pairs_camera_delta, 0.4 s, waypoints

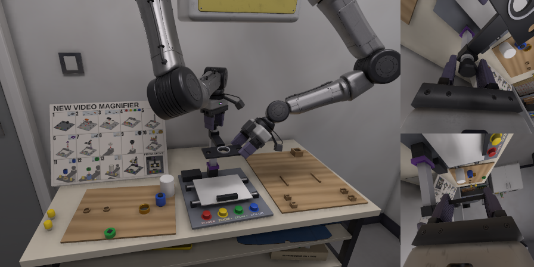R 138 51 845, -69 71 13, 23 38 -89, 63. L 52 -36 919, -1 91 41, -71 28 -64, 42. Base. Camera 584, 1 -91 -41

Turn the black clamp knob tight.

R: position x=+0 y=-1 z=+1 rotation rx=+0.8 ry=-0.1 rz=+0.4 grip=-6 | L: position x=+0 y=-1 z=+1 rotation rx=-0.1 ry=+20.1 rz=+9.3 grip=-16 | base forward=+0 left=+0 turn_left=+0.0
